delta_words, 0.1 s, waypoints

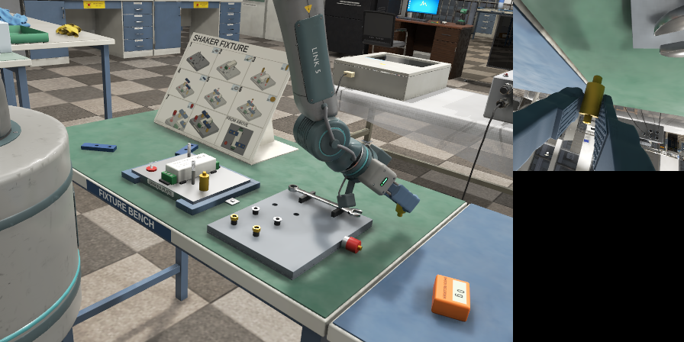R 315 389 832, 76 58 31, -37 0 93, 19. Base. Camera 450, 3 39 92, 100 -7 0

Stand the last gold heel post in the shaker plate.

R left 15 up 46 away 7 tipaway 0 close 8 B500499500
